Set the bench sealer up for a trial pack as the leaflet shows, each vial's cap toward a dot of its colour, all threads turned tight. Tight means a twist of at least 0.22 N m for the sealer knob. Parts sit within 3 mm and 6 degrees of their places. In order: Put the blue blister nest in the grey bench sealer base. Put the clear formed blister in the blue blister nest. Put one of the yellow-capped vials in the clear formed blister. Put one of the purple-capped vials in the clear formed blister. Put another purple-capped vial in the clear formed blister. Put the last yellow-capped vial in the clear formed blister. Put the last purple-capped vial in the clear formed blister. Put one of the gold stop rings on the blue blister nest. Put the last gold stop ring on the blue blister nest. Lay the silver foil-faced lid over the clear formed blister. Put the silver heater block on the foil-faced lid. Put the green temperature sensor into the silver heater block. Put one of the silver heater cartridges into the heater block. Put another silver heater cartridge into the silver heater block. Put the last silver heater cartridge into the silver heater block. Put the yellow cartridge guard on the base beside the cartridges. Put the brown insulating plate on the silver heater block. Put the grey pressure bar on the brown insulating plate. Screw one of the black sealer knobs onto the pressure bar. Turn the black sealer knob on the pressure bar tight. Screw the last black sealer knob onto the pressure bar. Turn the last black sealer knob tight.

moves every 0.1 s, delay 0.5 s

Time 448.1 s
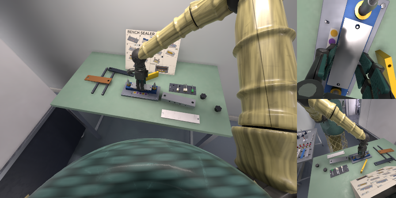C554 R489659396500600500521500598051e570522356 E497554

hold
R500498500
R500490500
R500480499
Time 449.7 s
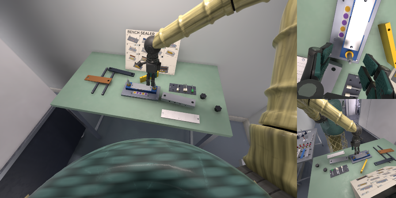C554 R512639386500600500524500597068e595506342 E497554

R542511483500502499500e531502482
R539514485500502499500e527504485
R532518488499502499500
R523522490
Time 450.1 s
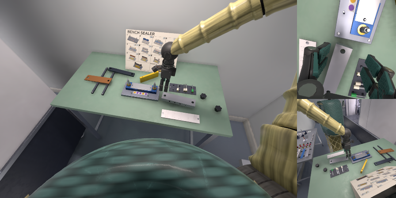C554 R532642378499600500529500596076e611505333 E497554

R513521494
R504517498
R500509500
hold
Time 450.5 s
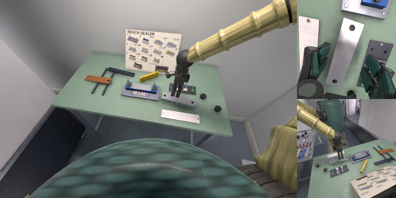C554 R549649372500600500532500595076e623507327 E497554

hold
R500508499501501500500e500506503
R499517499
R499522499
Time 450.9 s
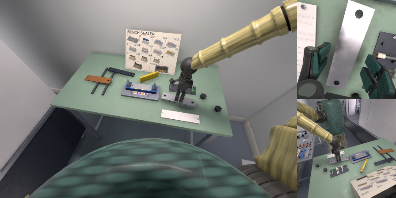C554 R553656370500600499532501595076e623510329 E497554

R499521500
R500518499
R500513499
R500508499
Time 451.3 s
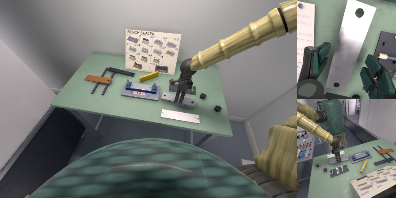C554 R553659370500600500533500594076e622512331 E497554

hold
hold
hold
hold
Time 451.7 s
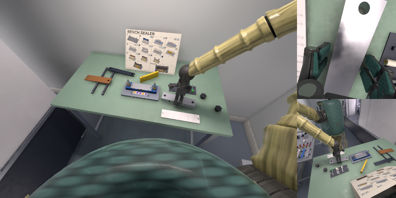C554 R553667370500600500533500595076e619515335 E497554

R500499500500500500473
hold
hold
hold
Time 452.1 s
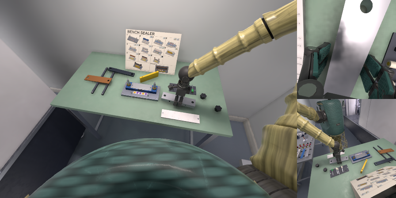C554 R553668370500600500533500595076e619516336 E497554

R499499500
R499491500e506497495
R499479500e509491489
R498465501e511482482
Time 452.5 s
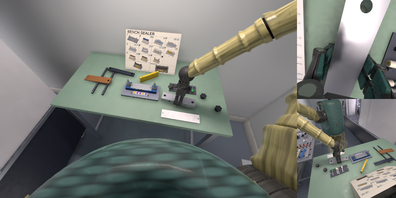C554 R553668369500600500533500595058e619516335 E497554

R495454501e511478478
R488450504
R479453508500499500500
R468463513500498500500e484486501
R460472516500498500500e475493511
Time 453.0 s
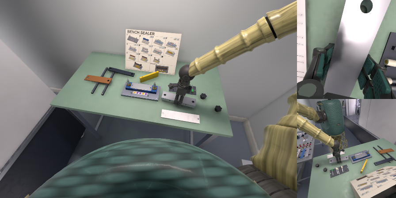C554 R553663369500600500533500595058e622512331 E497554

R455482518500497500500e467497518
R452488519500497500500e464500521
R452492518500497501500
R452492518
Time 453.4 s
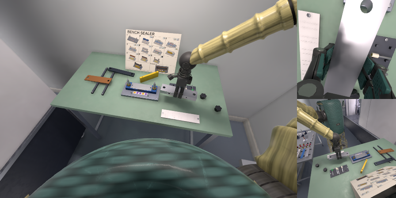C554 R546644372500600500532500595058e620504327 E497554

R453492518501498501500e463505519
R453492518501497500500e463508519
R454494518500497500500
R456495517500497501500
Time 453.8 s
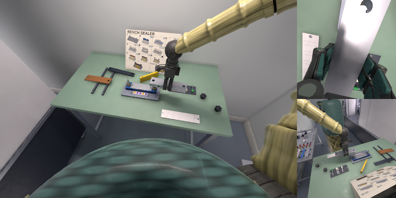C554 R527638380501600499528500596058e605503335 E497554

R460499515
R466503513501498501500
R478507509e482513511
R490509504
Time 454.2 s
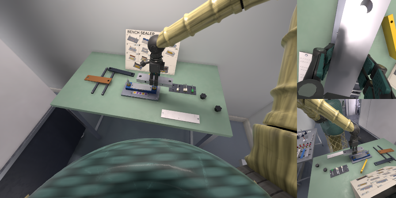C554 R507636389501600499524500597058e589506344 E497554

R498506501
hold
hold
hold
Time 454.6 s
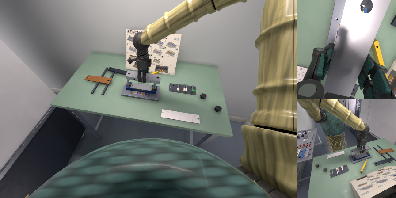C554 R491637395500600499521501598058e577511350 E497554

R500504499
R500512499
R500517499
R499518500
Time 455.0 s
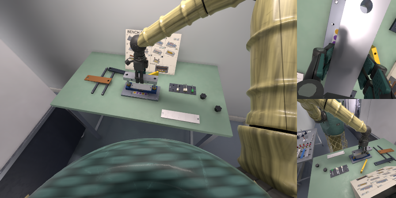C554 R489640396500600500521500598058e576512351 E497554

R500519500
R500522500e495513507
R500516499e495512506
R499508499
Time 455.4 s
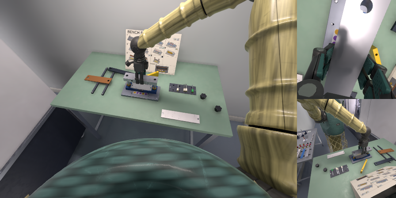C554 R489645396500600500521500598058e574515352 E497554

R500501499
hold
R500497500
hold
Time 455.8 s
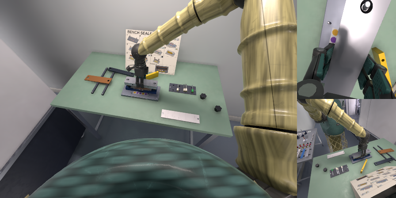C554 R489655396500600500521500598058e572520355 E497554

R500500499500500500511
hold
hold
R500500500
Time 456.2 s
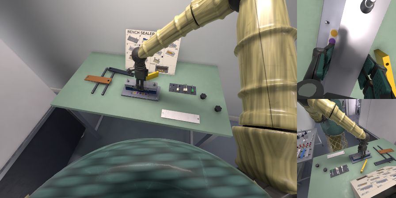C554 R489657396500600500521500598058e571521355 E497554

R500498500
R500489500
R501478499500501500500
R505466498500503500500e513481489
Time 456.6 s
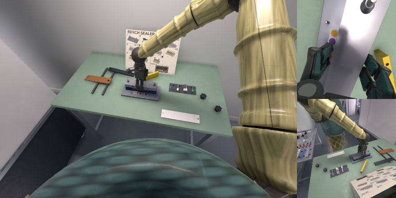C554 R489657396500600500521500598069e571521356 E497554

R513459498500506500494e520475484
R528463498500513500500e526474481
R541474496500520499490e532475479
R550489495500524500500
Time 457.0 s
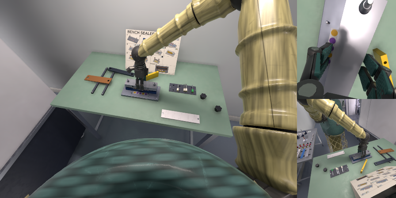C554 R489652396500600500521500598069e572518354 E497554

R554502495499526500495
R554508494499527499500e528490484
R553510494500527499495e526492484
R553510494500526499500e525492484
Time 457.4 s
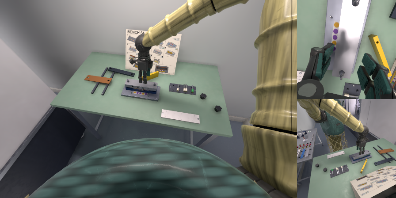C554 R500637395500600500539500592058e583507346 E497554

R554509494500526500495
R553509495500526500500
R553510495499526499494e522495485
R553510494499526499500e522496486
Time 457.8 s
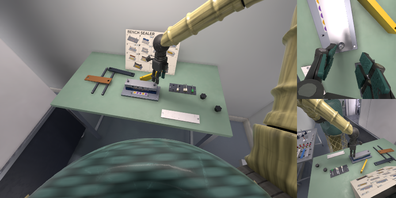C554 R524639392500600500572500569048e596501338 E497554

R553510494500526499496e520496485
R552510495500525499500e518497486
R549511495500524499495e516499488
R544513496500522499500e513501493
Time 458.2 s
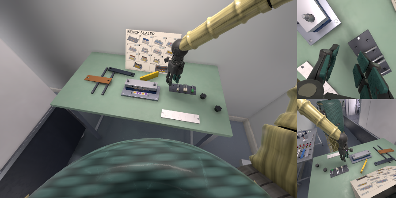C554 R547644389499600500593501536037e607499331 E497554

R537516496500518499500
R523517498500512499500
R511515499500506499500
R503509500
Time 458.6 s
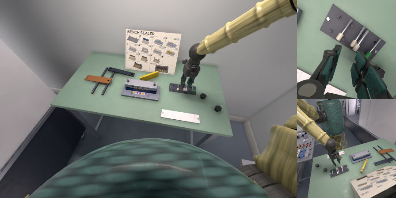C554 R570648387499600500600501499028e616498325 E497554

hold
hold
hold
R499510499500500501500
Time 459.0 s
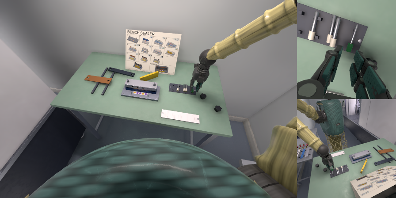C554 R581656385500600500598500479028e618500325 E497554

R499519498
R500521498e499514511
R500517499e499512509
R500509500e498506505
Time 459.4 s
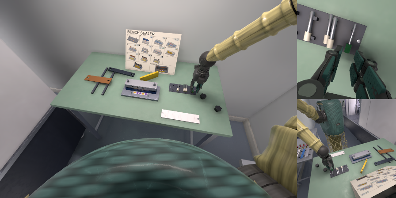C554 R581657385500600500598500479028e617501326 E497554

hold
R499499500
hold
R500500500500500500481
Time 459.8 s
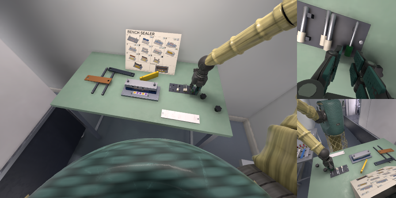C554 R581665384499600500598500479028e617506330 E497554

hold
hold
R499499499
R499498499
R497490499
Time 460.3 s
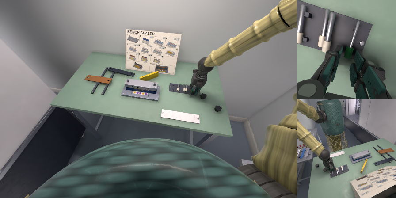C554 R581665385499600500598501479028e616506331 E497554

R493481498
R480476494
R467476491e482480496
R457481489e473481502
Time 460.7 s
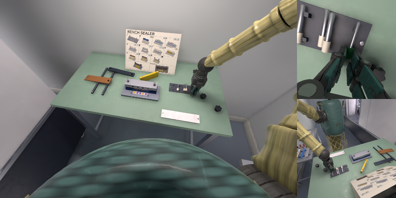C554 R581665385499600500598501479013e616506330 E497554

R451487487e466484506
R449492486e461486508
R449493485e460488508
R449493485e460489507
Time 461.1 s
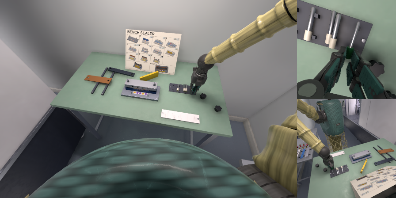C554 R575657383499600500598501479013e611498328 E497554

R449493486e460490506
R449494486e460492504
R449493486500500500500e460492503
R449493486e461493502
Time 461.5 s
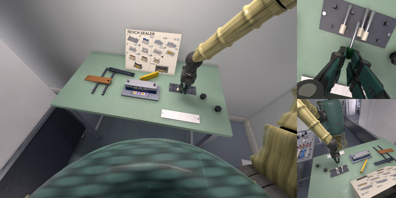C554 R554652378500600500598500479013e595491331 E497554

R449493486e461494501
R450495486e462496500
R452495486e464497499
R456497488e466499499
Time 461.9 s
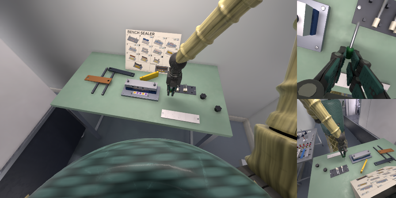C554 R532649372500600500598500479013e576487333 E497554

R462500490e469501501
R476510496e477508506
R491519503e485514511
R500521506e492515512
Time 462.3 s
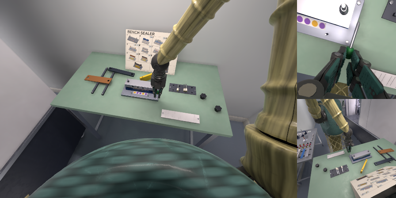C554 R510647366500600500598500479013e558484333 E497554

R502516507500500500500
R501508504
hold
hold
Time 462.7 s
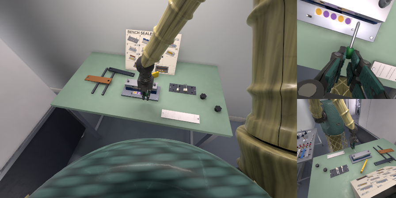C554 R497649364500600500598500479013e547487336 E497554

hold
hold
hold
R499500503
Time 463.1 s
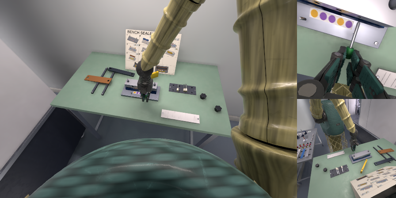C554 R497655365500600500598500479013e545491338 E497554

R500500507500500501500
R501500509
R501500510
R501500513
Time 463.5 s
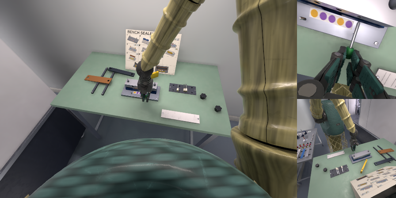C554 R497655365500600500598500479013e545490338 E497554

R502500516
R504500518
R504500518e515509507
R503500515e514508506
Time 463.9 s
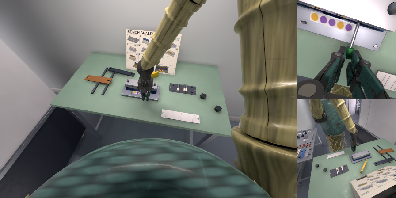C554 R497655368499600500598501479013e548492339 E497554

R502500512e507505504
R500500506e503502502
Re500500501
hold
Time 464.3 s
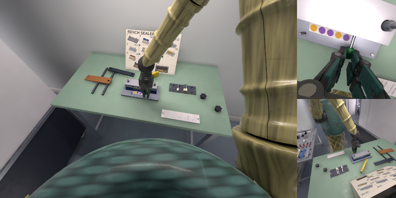C554 R499655375499600500598501479013e553495342 E497554

hold
R500500500500499500510
R500500500500500500508
hold
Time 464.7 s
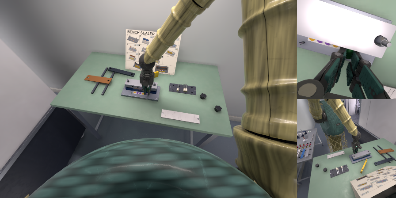C554 R499655380499600500598501479013e555497343 E497554

hold
R500497500
R500488500
R501478500
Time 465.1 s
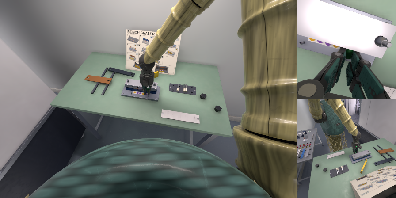C554 R499655380499600500598501480018e555497343 E497554

R506466501
R514460502
R529469505e540486484
R543484509500501500500
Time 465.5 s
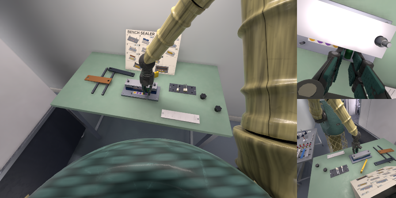C554 R499654380499600500598501479021e556496342 E497554

R551501512499502500500
R551513511499502500507e536509500
R550519510500502500500e533512502
R550520510501502500500e531513502
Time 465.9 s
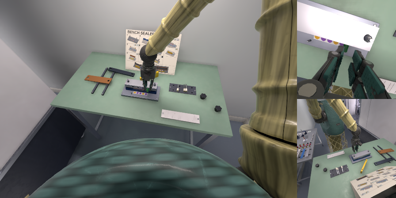C554 R504640381499600500598501479021e568488335 E497554

R549520510501502499500e529513502
R547520510500502499500e526514502
R541521509e521515503
R533522507500501500500e516515505
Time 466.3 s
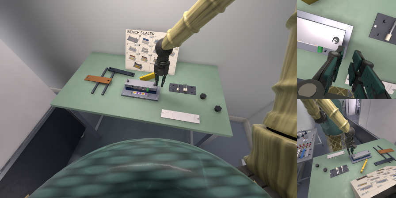C554 R525641385499600500597501477027e584490334 E497554

R521520504e507512506
R510517502e500510507
R503510501e497505505
Re497500502
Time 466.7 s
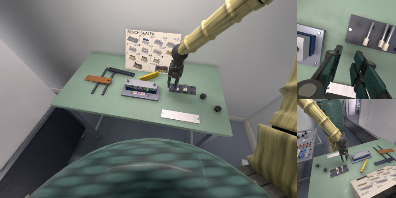C554 R546650389499600500597501474028e597497335 E497554

hold
hold
R500508499498501500482e502508504
R500516499497502500480e504516509
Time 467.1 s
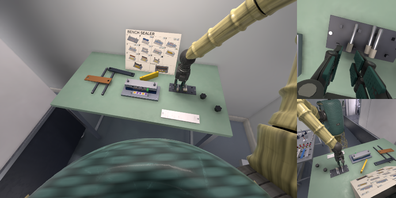C554 R555658390498600500596502473028e599502337 E497554

R500517499497502500500e503516509
R499512500e500510507
R498507494e497503503
R497501489500500500500e495496500
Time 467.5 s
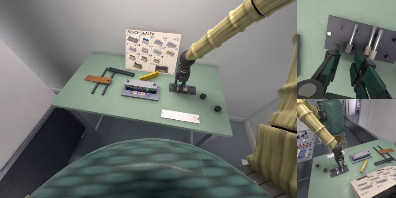C554 R555659391499600500596501473028e599503338 E497554

R496500487
R497500489
R498499493
R499498497500500500522
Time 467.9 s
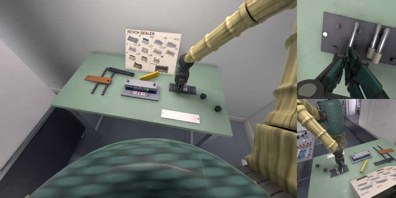C554 R555665390498600496596500471006e599507341 E497554

hold
hold
hold
hold
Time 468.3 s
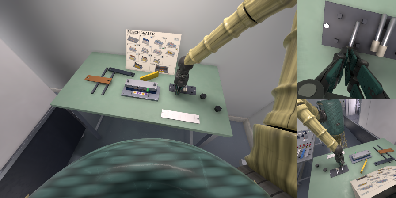C554 R553665385499600496596500471006e597505340 E497554

R500502500
R499505500
R499507500
R500506500
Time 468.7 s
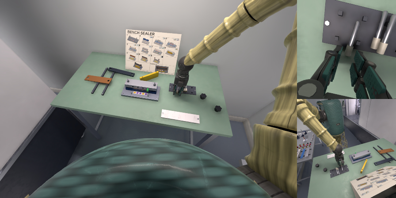C554 R553665385499600496596500471028e597505340 E497554

hold
hold
hold
R499500500500500500481
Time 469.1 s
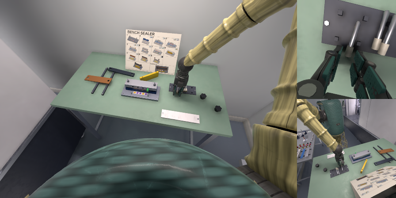C554 R553667385499600496596500471028e596506341 E497554

hold
hold
hold
R500494499
R500484499500500500496
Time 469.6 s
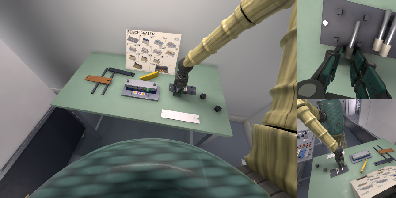C554 R553668385499600496596500471028e596506342 E497554

R499472500500500500504
R497461499e514480479
R490455497e511477477
R480455495500499500500e501475480
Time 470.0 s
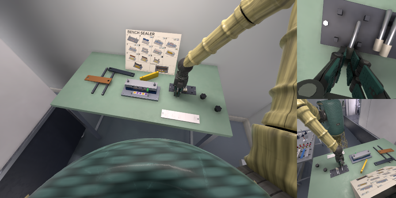C554 R553667385498600496596500471013e596506341 E497554

R468463493e487477487
R456475491500499500500e475482495
R450486489500498500500e467487502
R449493489500498500500e462491506
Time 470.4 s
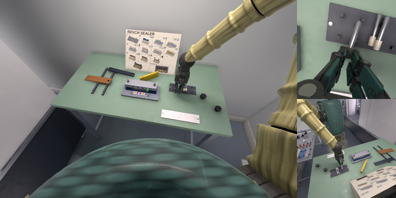C554 R552654385498600497596501471013e600497333 E497554

R448497488501498500500e461494507
R448498488
R448497488501499501500
R448497488501498501500
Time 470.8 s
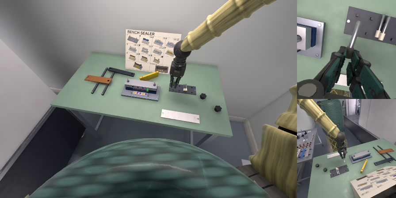C554 R537640382499600497596501473013e590488330 E497554

R448498488e461499503
R448498489501499500500e462501503
R449498489501498500500
R450499489
